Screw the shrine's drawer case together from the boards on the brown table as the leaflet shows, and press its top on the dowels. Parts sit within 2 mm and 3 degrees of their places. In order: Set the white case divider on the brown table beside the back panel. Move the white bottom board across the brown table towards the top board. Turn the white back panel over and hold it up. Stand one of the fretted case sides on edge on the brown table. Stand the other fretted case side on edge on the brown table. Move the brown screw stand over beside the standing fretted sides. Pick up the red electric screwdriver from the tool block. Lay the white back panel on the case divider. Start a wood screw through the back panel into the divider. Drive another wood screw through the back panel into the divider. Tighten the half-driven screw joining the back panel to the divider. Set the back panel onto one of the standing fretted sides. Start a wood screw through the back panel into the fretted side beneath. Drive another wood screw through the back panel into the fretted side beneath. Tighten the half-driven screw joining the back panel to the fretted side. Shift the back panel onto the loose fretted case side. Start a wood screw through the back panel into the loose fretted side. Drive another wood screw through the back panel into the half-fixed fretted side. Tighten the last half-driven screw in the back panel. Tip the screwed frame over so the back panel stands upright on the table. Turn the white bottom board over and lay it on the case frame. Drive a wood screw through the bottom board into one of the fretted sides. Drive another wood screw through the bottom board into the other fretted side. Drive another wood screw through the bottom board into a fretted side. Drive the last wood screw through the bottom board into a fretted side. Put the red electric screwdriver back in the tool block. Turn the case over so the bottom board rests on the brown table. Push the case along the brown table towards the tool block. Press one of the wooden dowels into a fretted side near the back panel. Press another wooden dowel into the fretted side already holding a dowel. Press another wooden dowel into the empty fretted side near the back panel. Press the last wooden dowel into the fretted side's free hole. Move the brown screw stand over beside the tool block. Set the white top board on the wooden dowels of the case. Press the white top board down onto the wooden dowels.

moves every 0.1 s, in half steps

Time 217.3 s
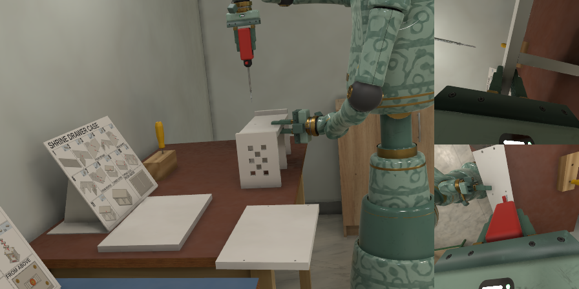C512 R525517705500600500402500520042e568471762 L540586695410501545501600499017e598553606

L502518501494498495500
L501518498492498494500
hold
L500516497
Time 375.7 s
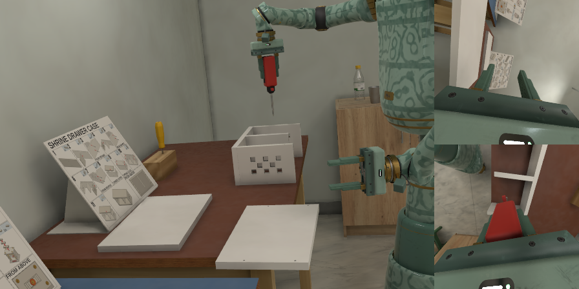C512 R543545718500600500401500487042e601497761 L560594555400499495500400501050e634537515

R503534500e497540503 L502538501e512546495
R500540500e496544502 L502542501e514550496
R500544500e496546502 L500544500e515552497
R501542498e496544502 L500542500e515550497
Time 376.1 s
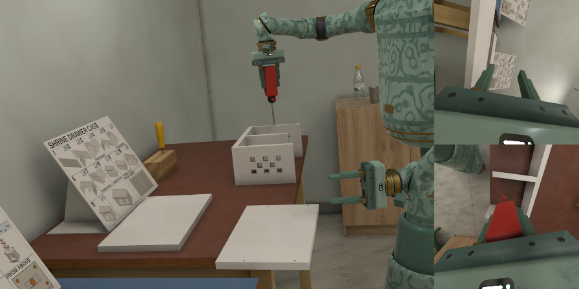C512 R543554718500600500401500487042e601507762 L560604555400500495500400501050e637548515

R501538498e496542502 L501538498e514548496
R502538501e496544502 L501540498e517550499
R502534501e497542503 L500536500e520550498
R503524500e496538502 L502526501e521544494
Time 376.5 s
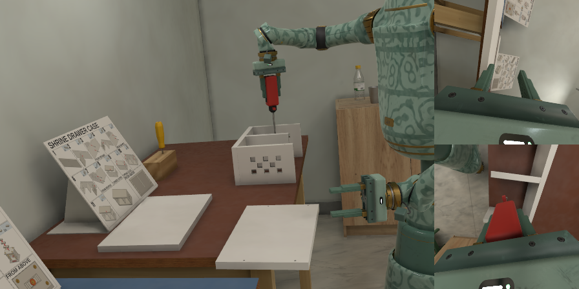C512 R543562718500600500401500487042e601516762 L560612555400500495500400501050e641558514

Re497522500 Le520528496
hold
hold
hold
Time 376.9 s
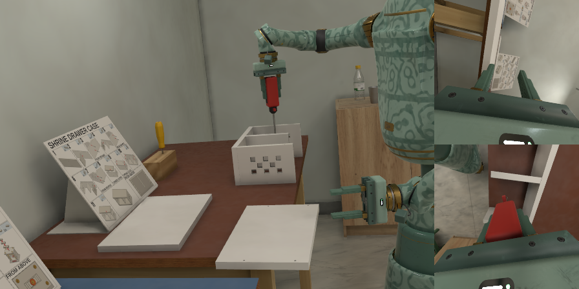C512 R544562718500600500401500487042e600519762 L560612555400500495500400501050e643562513

hold
L498514499
L498528496
L494544495
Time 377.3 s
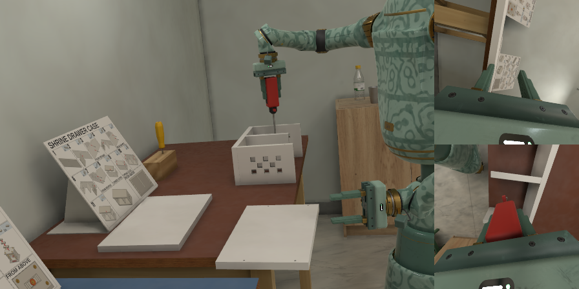C512 R544563718500600500401500487042e600519762 L560616554400500495500400501050e643563515

L490550494502500501500
L487538494
L487518497501500498500
L491506498
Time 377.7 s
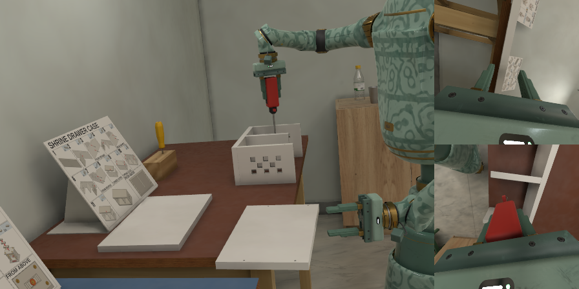C512 R543563718500600500401500487042e600519762 L557623553400499495501400500050e641567519

hold
hold
hold
L490506499
L474510499
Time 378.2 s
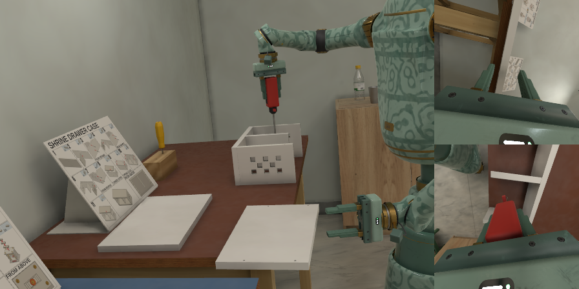C512 R544563718500600500401500487042e600519762 L556624553400500495500400500050e640568519

L456510499
L444506497
L437502497
L437500497
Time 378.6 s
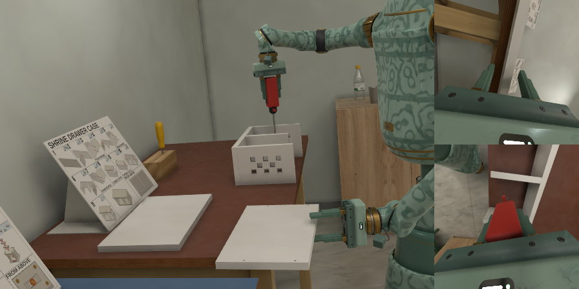C512 R543563718500600500401500487042e600519762 L545625553400499495501400500050e634570523

L449500499
L464500499
L481498497
hold
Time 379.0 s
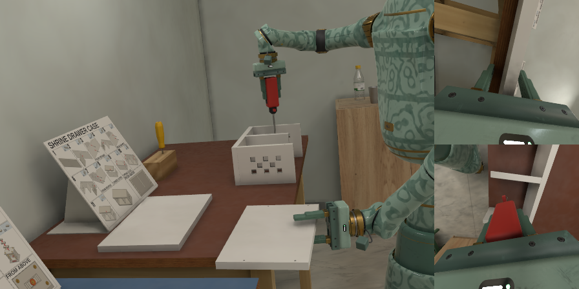C512 R543563718500600500401500487042e600519762 L537625552400499495501400500050e629570526

hold
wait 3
L503500500
hold
L501500498
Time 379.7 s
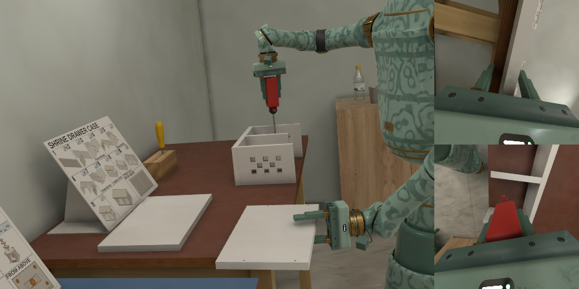C512 R543563718500600500401500487042e600519762 L537625552400500495500400500050e629570526

hold
L500500500
L502500501500500500460
L502500501500500500460
L501498498500500500460
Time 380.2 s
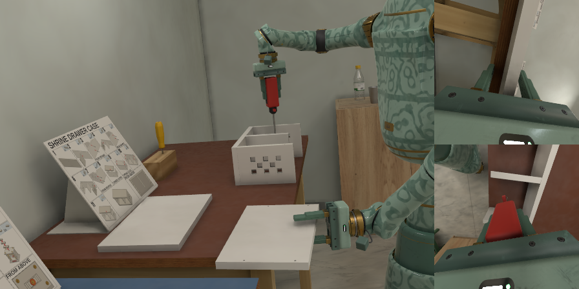C512 R543563718500600500401500487042e600519762 L537625552400500495500400500050e629570526

hold
hold
hold
L502502501500500500479
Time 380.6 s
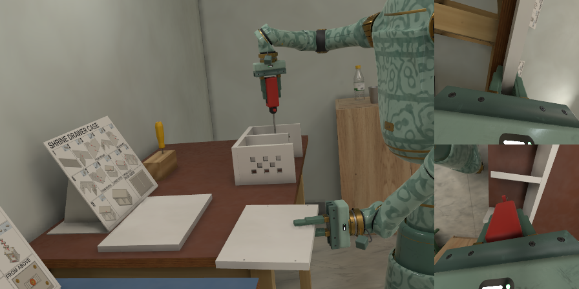C512 R544563718500600500401500487042e600519762 L536624552400499495501400500017e629570526

hold
hold
hold
L502492501
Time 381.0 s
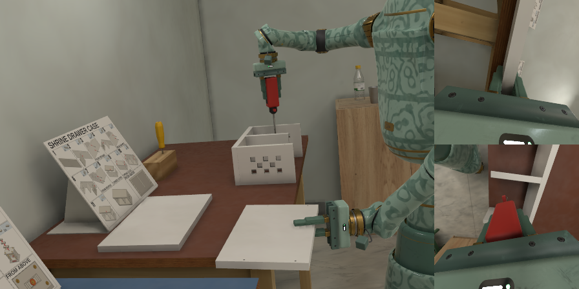C512 R544563718500600500401500487042e600519762 L536624552400499495501400500017e629570526

L504474501
L507436504
L508400506
L512376510
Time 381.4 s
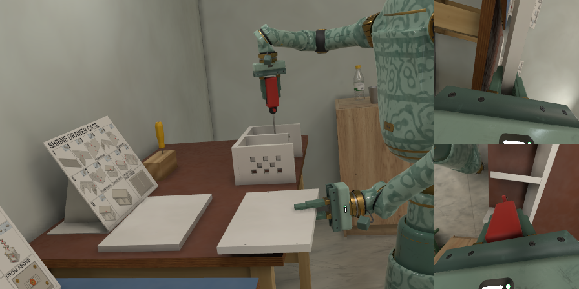C512 R543563718500600500401500487042e600519762 L538612553400503495497400499017e632564518

L515362513e516444450
L515358513e513442454
L514362514501502508500e514448462
L514380512511502509500e513458472
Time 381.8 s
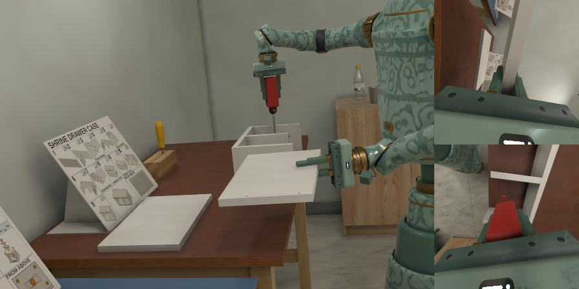C512 R543563718500600500401500487042e600519762 L541585556400504495496400498017e636552508

L512398510522502511500e511468481
L508426506536504510500e510480488
L505446507548504509500e509488492
L503458505553504508500e510494495
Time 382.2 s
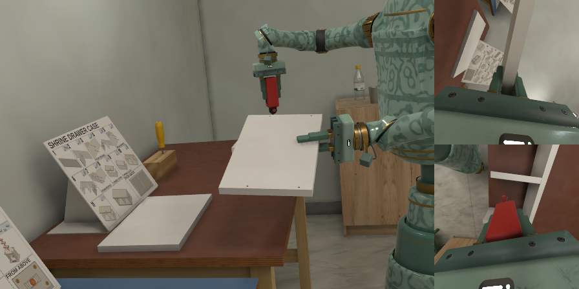C512 R543563718500600500401500487042e600519762 L543572558400503498498406467017e638546504

L505462504554502507500e510494495
L506464505554504507500e510492495
L506462505554504507500
L508464506553504506500
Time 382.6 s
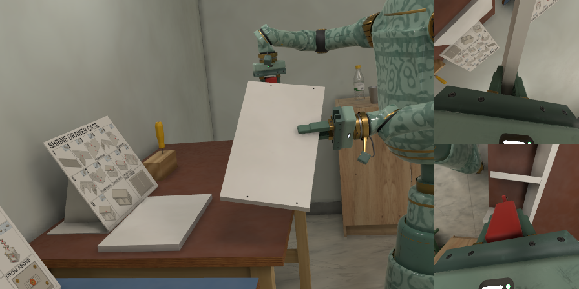C512 R543563718500600500401500487042e600519762 L544565559400502501497428431017e641544503

L509468508554502504500
L515476513554504504500
L518482516554504504500
L523490519556502503500
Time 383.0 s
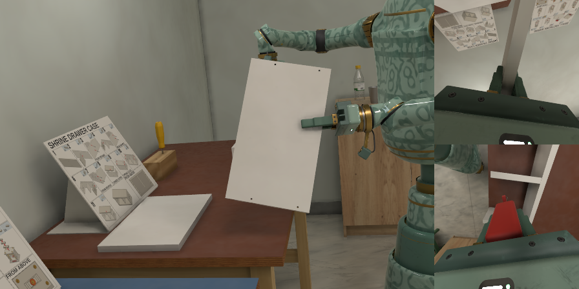C512 R543563718500600500401500487042e600519762 L546562561400502504495458409017e643543502

L524492521554502501500
L526494522554504501500
L526494522554504501500
L525496524555504500500
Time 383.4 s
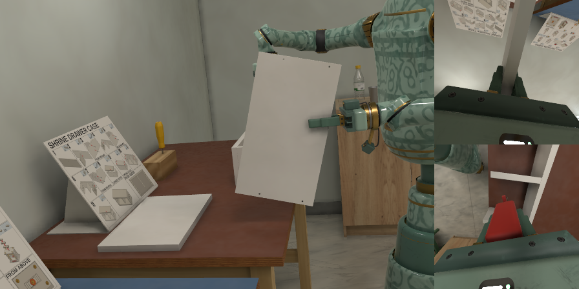C512 R543563718500600500401500487042e600519762 L551562565400502507493499400017e647546503

L525496524555504500500
L526494522555504500500
L524494521555504500500
L523498519557504498500e512514508
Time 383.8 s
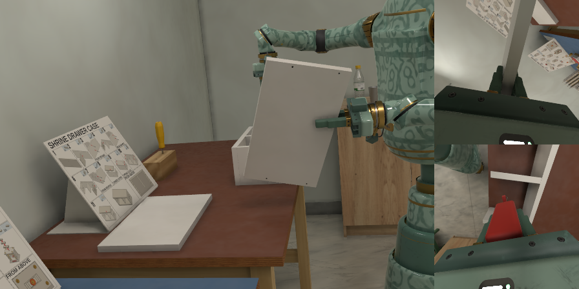C512 R543563718500600500401500487042e600519762 L557562571401501511491545411017e650549504

L521502518555504497500e513514509
L515512513555504497500e513514509
L511518509555504497500
L508524506555504494500
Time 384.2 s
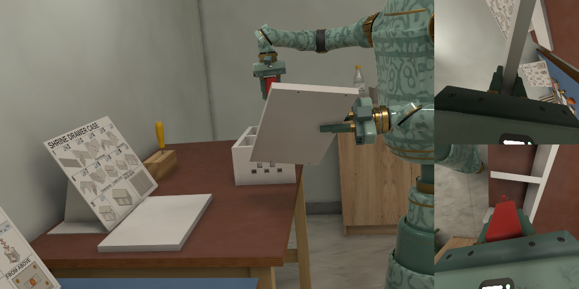C512 R543563718500600500401500487042e600519762 L560566573401501514492578438017e653551506

L506524505555504494500
L505526504555502494500
L506528505555502494500
L506530505552504494500
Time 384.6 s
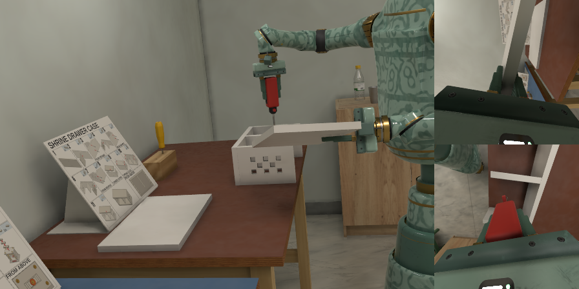C512 R543563718500600500401500487042e600519762 L560572574401501516497595470017e657555508

L508536506549504495500
L509558508538502495500e513528522
L512582510524500499500e511540530
L515602513510500501500e509546539
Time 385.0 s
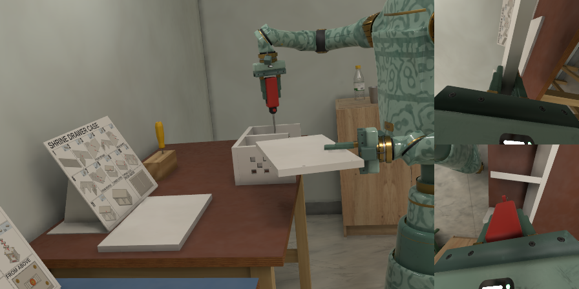C512 R543563718500600500401500487042e600519762 L562587576402500518500600499017e660561512

L517614514e507550545
L517616514e500550550
L515608513
L512580510
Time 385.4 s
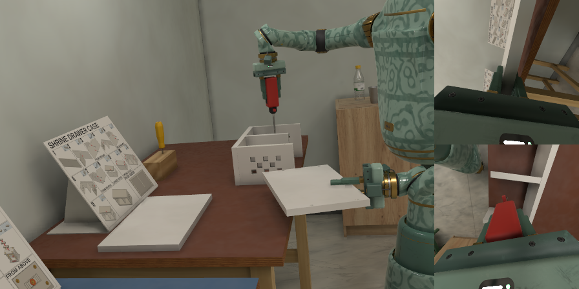C512 R543563718500600500401500487042e600519762 L565609578402501518501600499017e660571522

L509550508
L503520503502500504500
hold
hold
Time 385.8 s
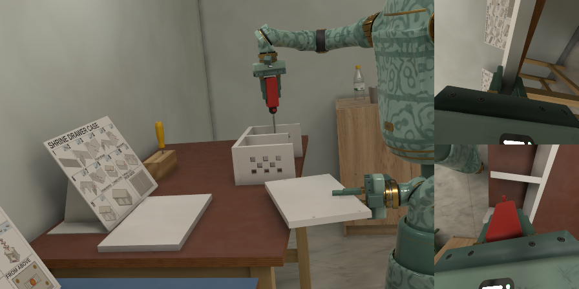C512 R543563718500600500401500487042e600519762 L566617579402502519501600499017e660574525

hold
R503492500 L503490500
R503482500e501488498 L503480500e506490505
R503468500e501474498 L500464500e511478509
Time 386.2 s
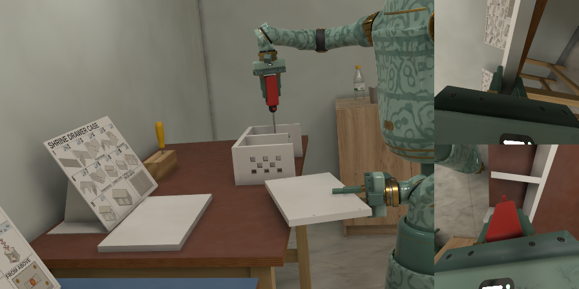C512 R543560718500600500401500487042e600518762 L566615579402502519502600499017e660573525

R502456501e503462497 L500450500e512468510
R502446501e503456497 L502442501e512462508
R503444500e503454497 L501442498e510460506
R503452500e504458498 L503450500e506462508
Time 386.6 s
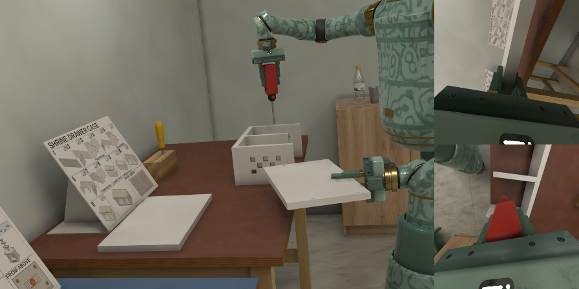C512 R544550718500600500401500487042e601509762 L566604579402502519502600499017e663564526

R503454500e503458497 L500450500e506462508
R502454501e503456497 L500450500e505462507
R500456500e501458498 L502452501e505462507
R501458498e503460497 L503456500e504464508
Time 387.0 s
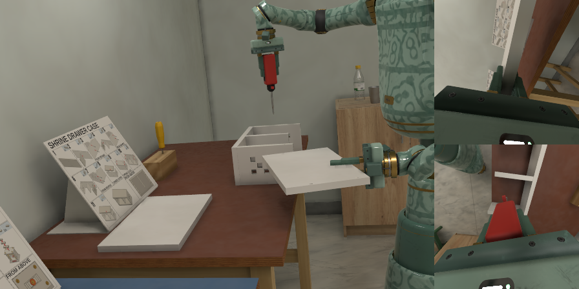C512 R543541718500600500401500487042e601500761 L566595579402502519502600499017e665556527

R503456500e501458498 L500454500e502462507
R502454501e503456500 L500452500e503462505
R502456501e501458498 L502452501e505462507
R501458498e501460498 L503456500e504462508
